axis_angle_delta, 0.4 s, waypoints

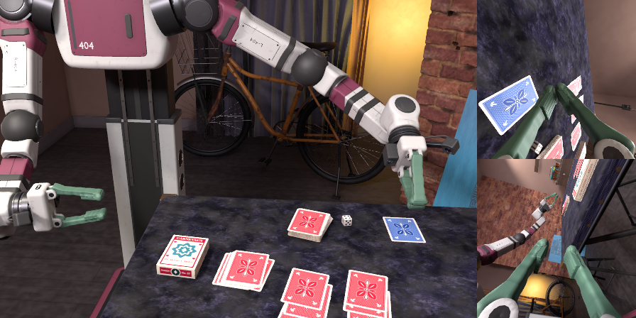R 387 48 46, -18 98 0, 0 0 -100, 26. L 370 659 75, 84 3 -54, 54 2 84, 0. Camera 1128 398 481, -91 -9 -40, -9 100 0

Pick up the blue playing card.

right position: 0.0 0.0 -1.4; rotation: -0.15 -0.94 0.31 0.2
left position: 0.0 0.0 -1.3; gripper: 0.0
